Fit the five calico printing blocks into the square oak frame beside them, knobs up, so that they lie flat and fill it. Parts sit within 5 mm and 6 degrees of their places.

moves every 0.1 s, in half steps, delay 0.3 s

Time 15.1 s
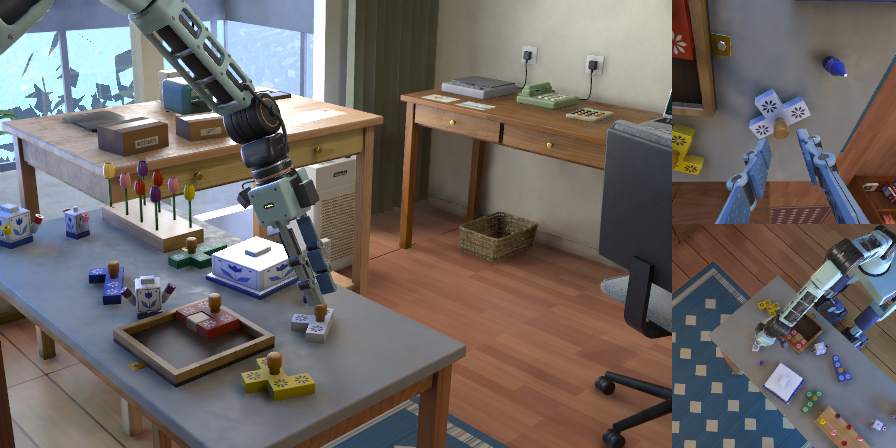C520 R497632535537592484539501592037e419505512

R500514500500500500463
R500506500
hold
hold
hold
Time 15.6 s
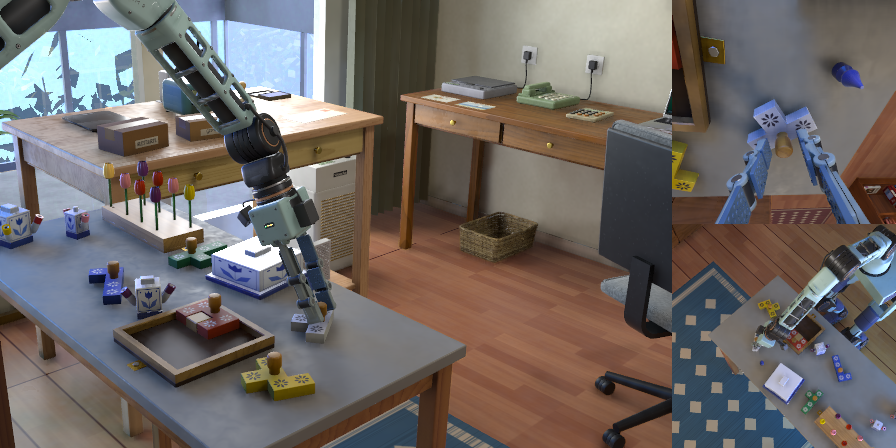C520 R497639535537591483539501592035e421510515

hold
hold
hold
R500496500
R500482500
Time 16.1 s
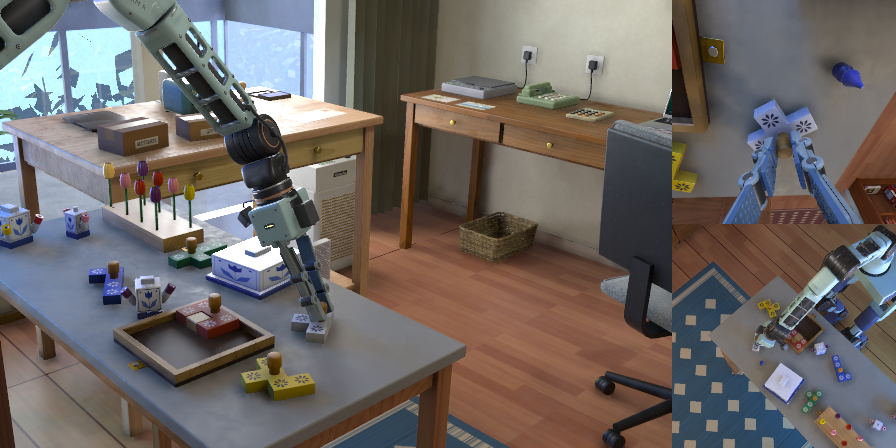C520 R497639535537591484539501592019e421510515

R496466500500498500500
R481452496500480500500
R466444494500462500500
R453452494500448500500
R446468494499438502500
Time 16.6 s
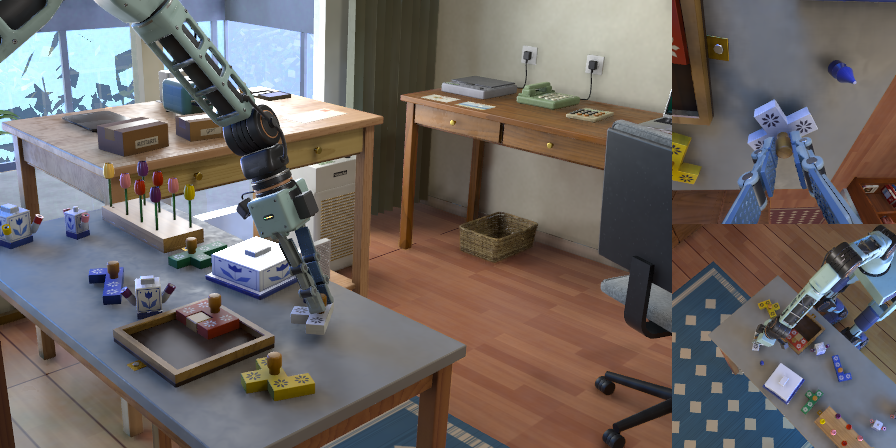C520 R497634535537591485537501593020e420508513

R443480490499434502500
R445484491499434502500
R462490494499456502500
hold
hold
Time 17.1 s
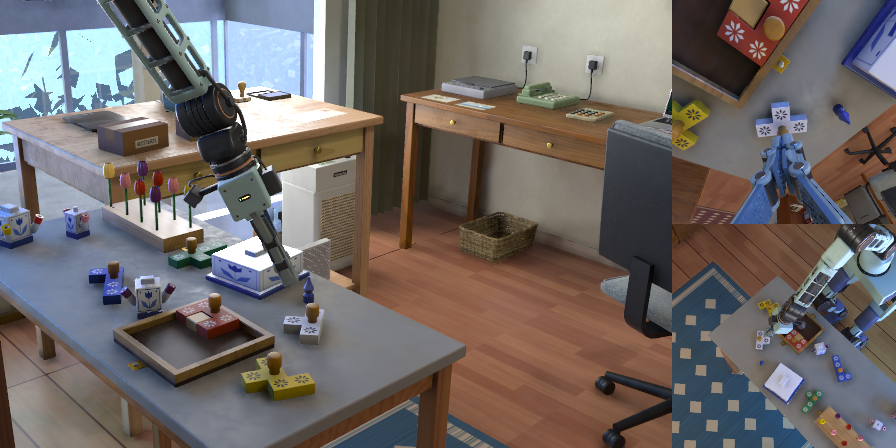C520 R483624533540592506484501599000e412491500

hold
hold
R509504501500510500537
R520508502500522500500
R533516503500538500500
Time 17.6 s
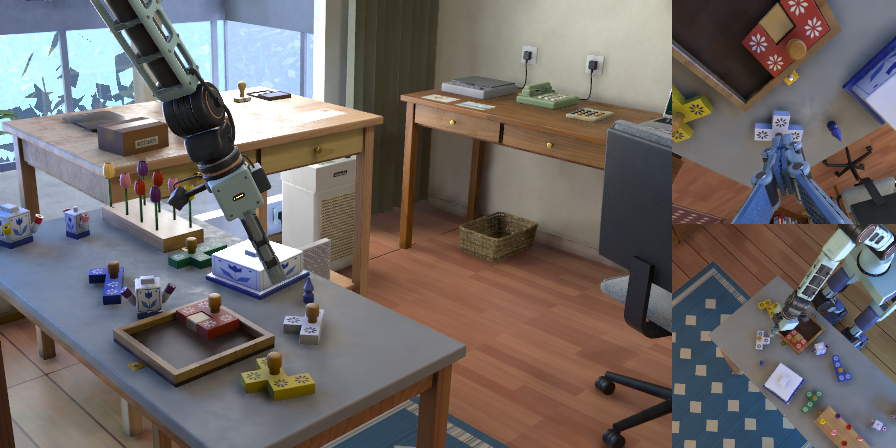C520 R480623533538592511471501596000e411488494

R547522502500554500500
R549524503500556500500
R544520504500550500500
R530512501501534498500
R518508501501520498500
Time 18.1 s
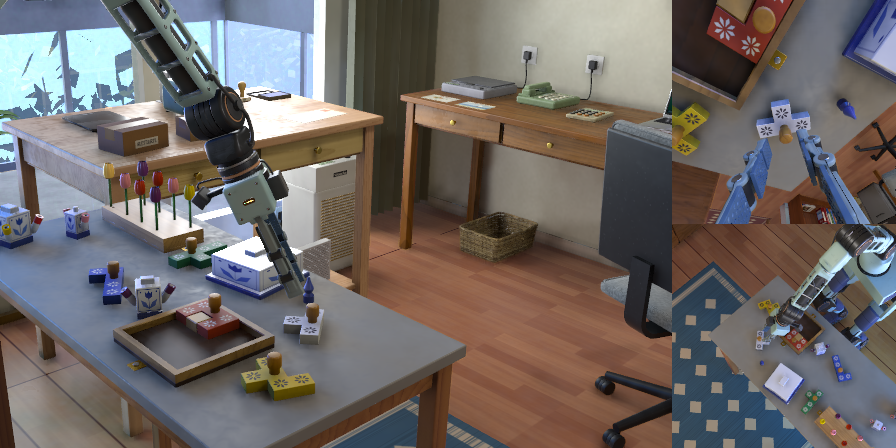C520 R488627533539592498504501600037e413494502

R509502501501510498500
hold
R500500500
hold
R500502500
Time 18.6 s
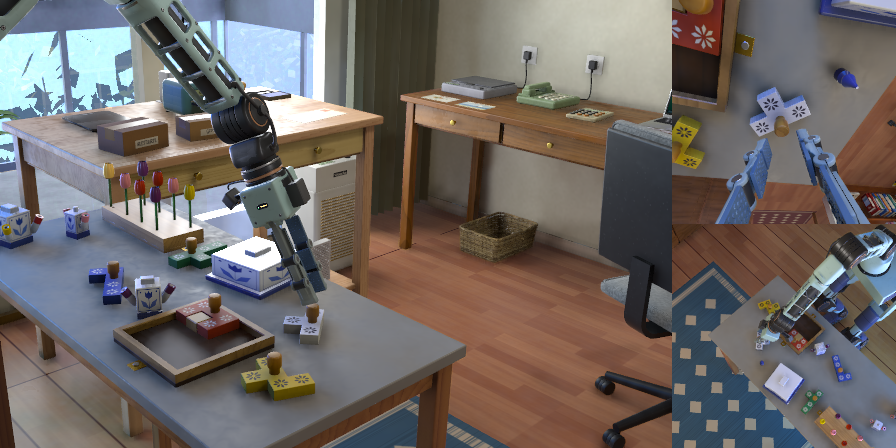C520 R494630534538592489527500596037e417501509

R500516500
R500532500497500501500
R499538502
R499534502
R501522498
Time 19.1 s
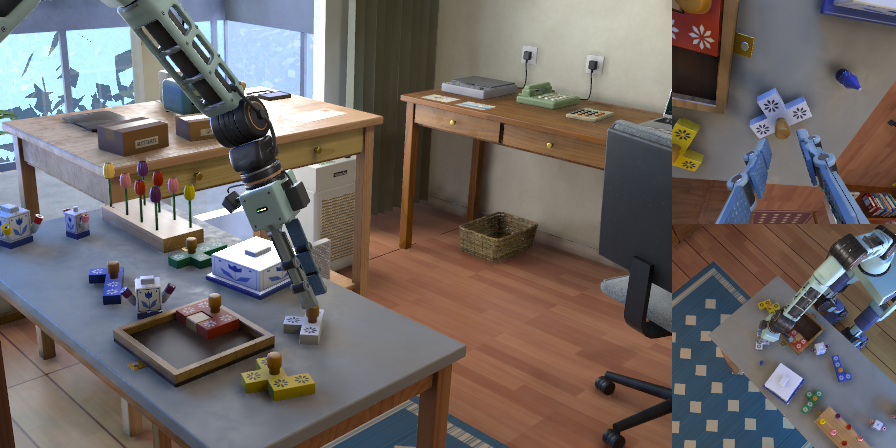C520 R494632534538592489527501596037e417502510

R501514498501500498463
R500506500
hold
hold
hold
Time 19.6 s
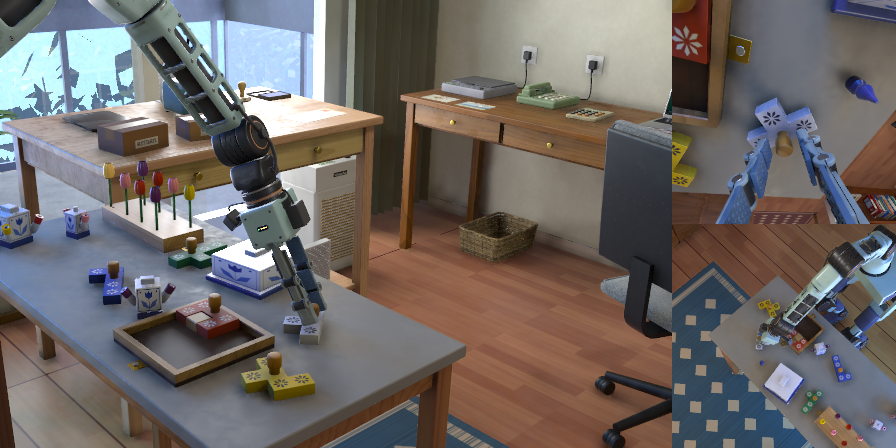C520 R494639534539592488527501596033e418507514

hold
R500498500
R500484500
R497468501500496500500
R485450498500480500500
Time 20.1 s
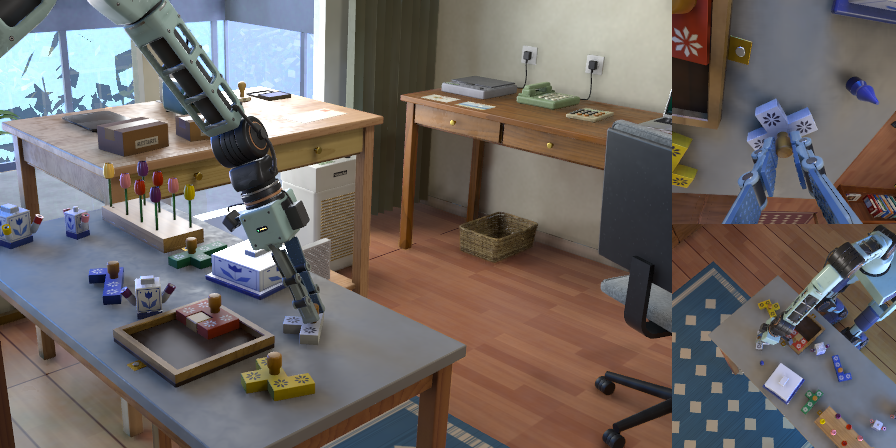C520 R494639534539591488527501596019e418507514

R470442496499464502500
R457450494499450502500
R450466494499440502500
R447478492500438500500
R444482493502436501500
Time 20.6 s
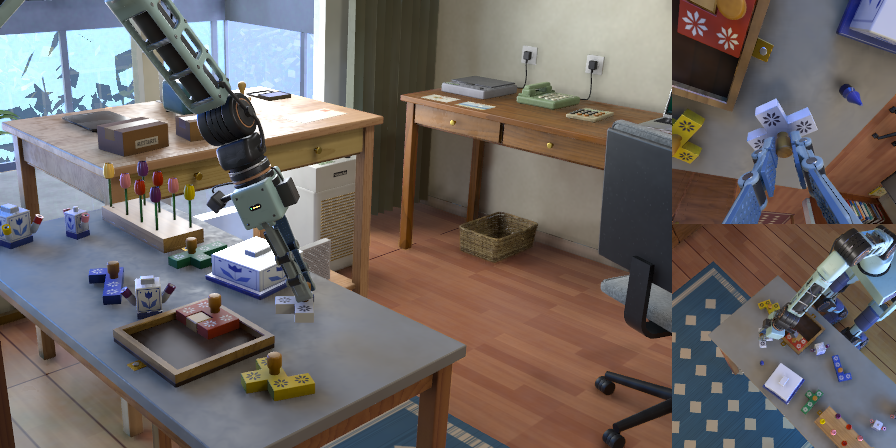C520 R490628533540592496508501600019e414498508

R444486493501436503500
R447490492499436502500
R444492493499434502500
R444494493499434502500
R447494492501436503500e535506391
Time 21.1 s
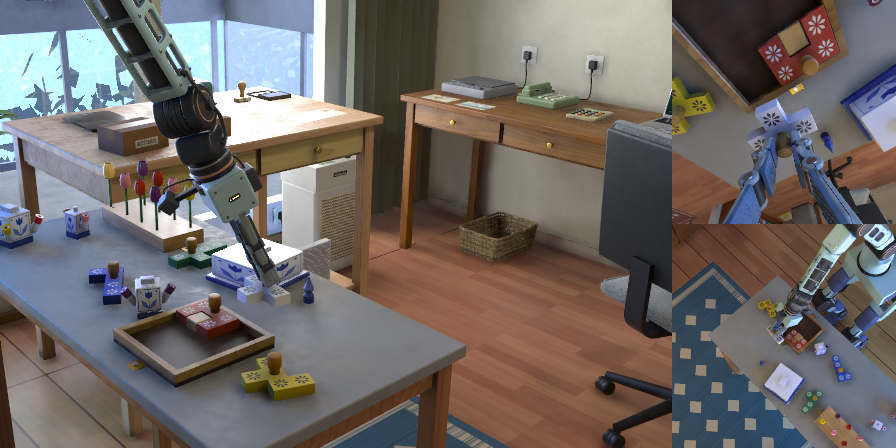C520 R475623531535592519451501587019e411486489

R444494493501436503500e537516388
R443494495501436503500e542530383
R447496492501436503500e544542384
R447496492501434503500
R447496492502436501500
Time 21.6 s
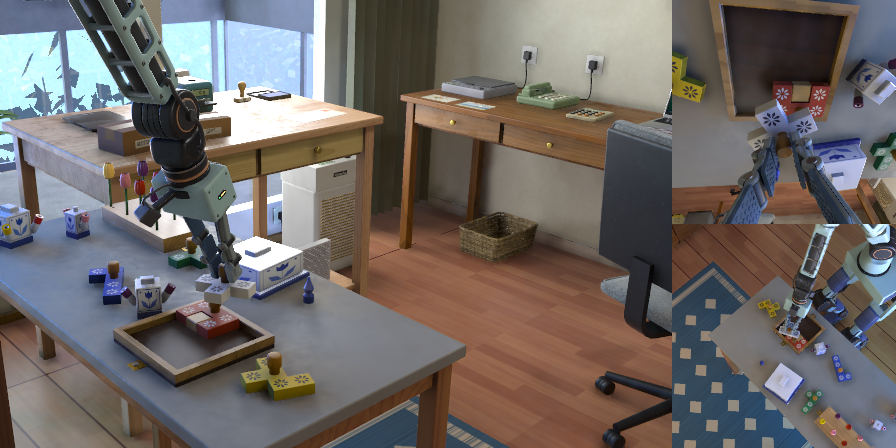C520 R459620530517592535410501543019e418485462

R444498493502436501500
R445504491501436503500
R447510492501438503500
R451518493501442503500
R462534494500456500500
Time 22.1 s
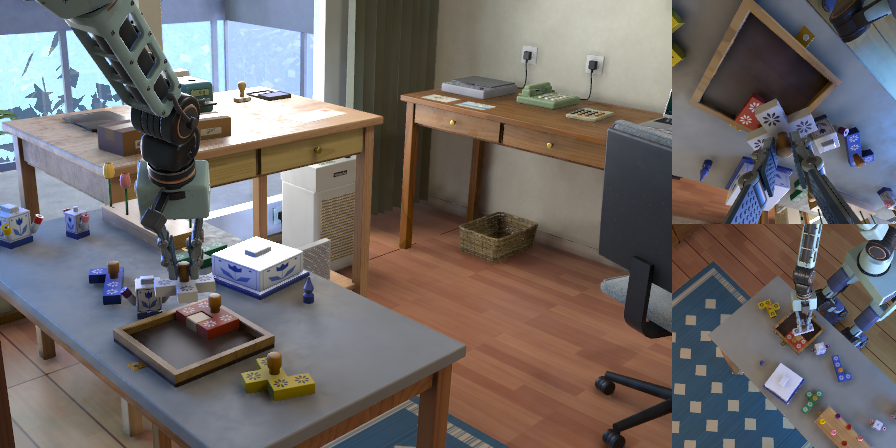C520 R444619528493592539401500484019e428498437

R477544496500474500500
R488540497500488500500
R497528498
R498516499
hold
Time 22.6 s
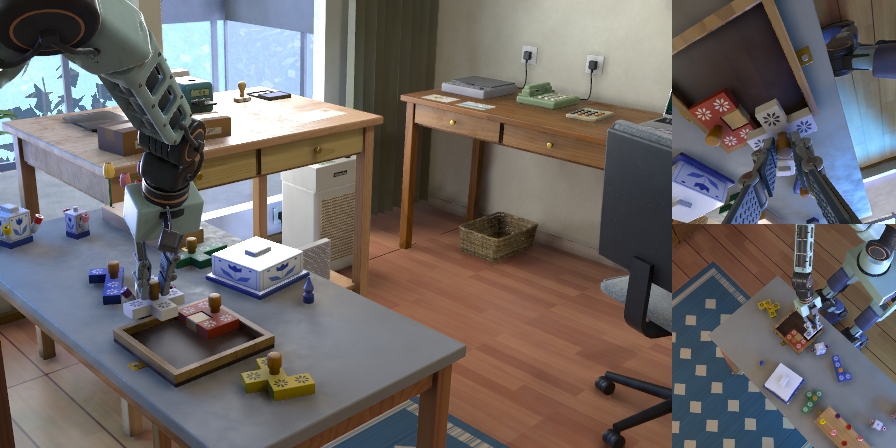C520 R434627526477591534416499446019e438512431

hold
hold
R502504501
R501508503502500501500
R501510503e509514496
R500510500e507510500
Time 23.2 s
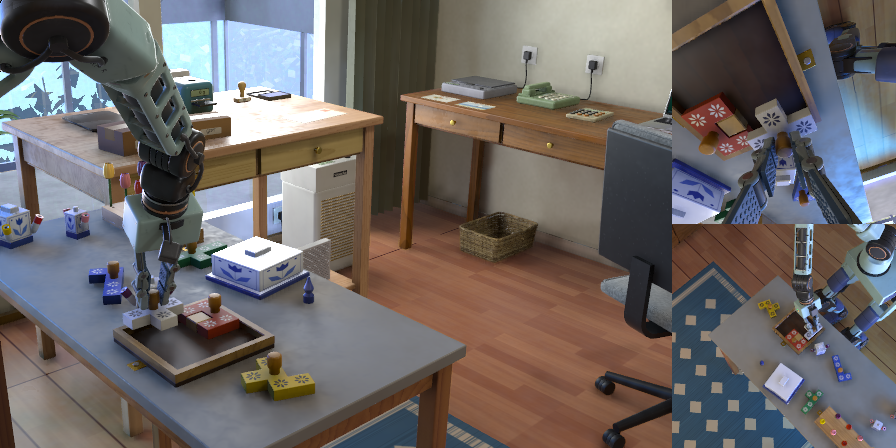C520 R434630526478591534416499446019e440513433

R500514500e507508504
R500520500
R500518500
R500514500
hold
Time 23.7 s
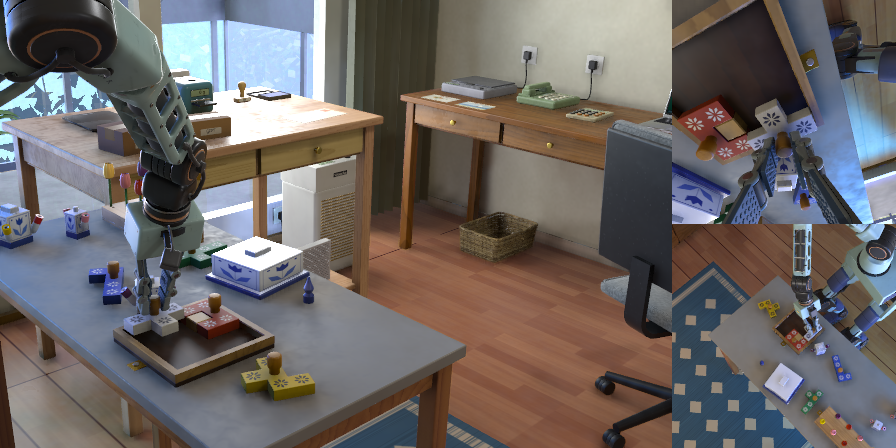C520 R434633526477591534416499446019e442516433

hold
hold
R500500500500500500518
hold
hold
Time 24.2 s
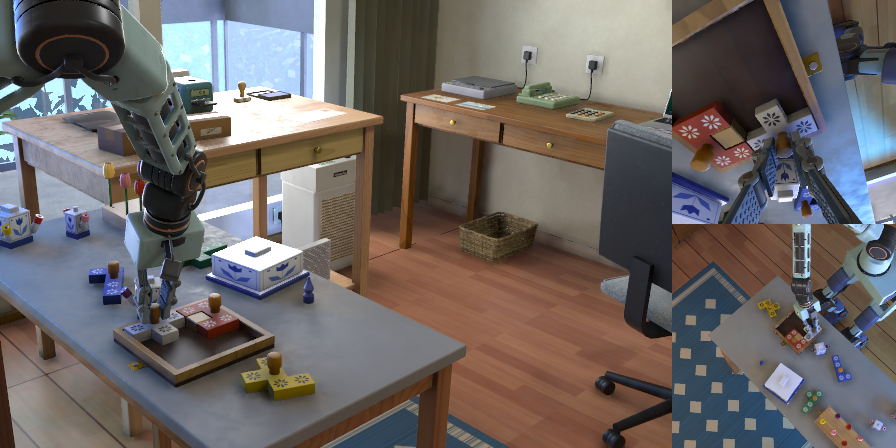C520 R434636526477591534416499446019e443517434

hold
hold
hold
R500492500
R500478500
R500454500
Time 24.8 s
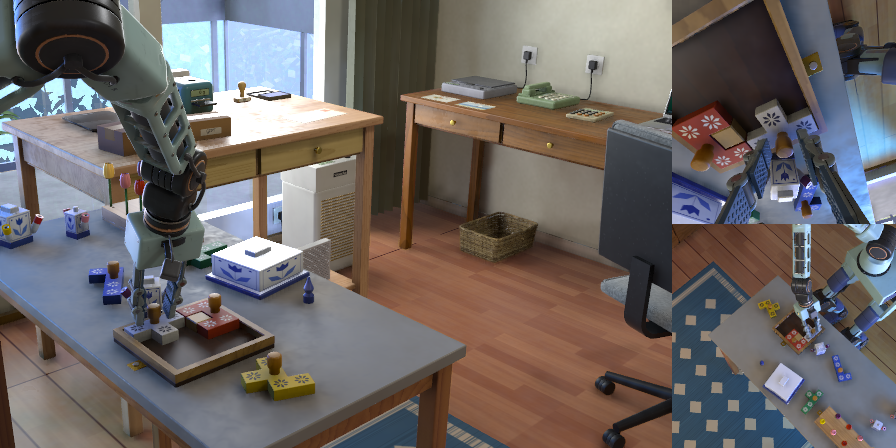C520 R434636526477591534416499446037e443517434

R500428500
R491416511500504500500
R479418532500510500500
R463436560499518502500
R449458584499526502500e477442577
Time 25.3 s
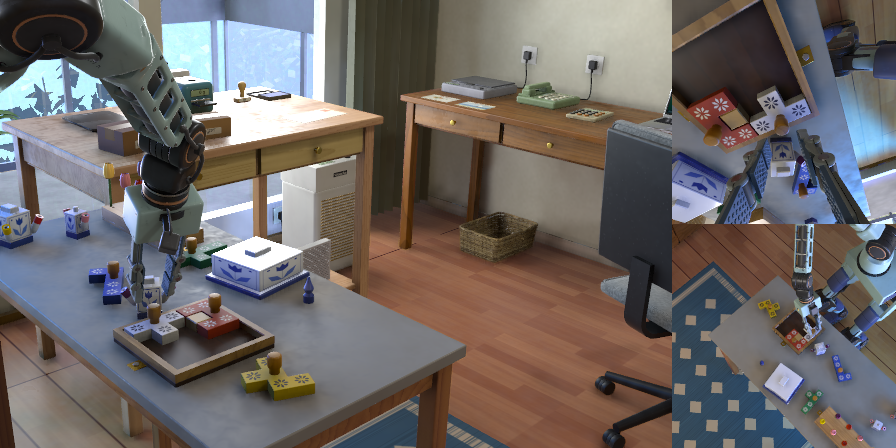C520 R434624526478591534416500446037e439513431

R440476597500530500500
R436486599500532500500
R440498597500532500500
R441512595500530500500e455464629
R446528586500528500500e460480625
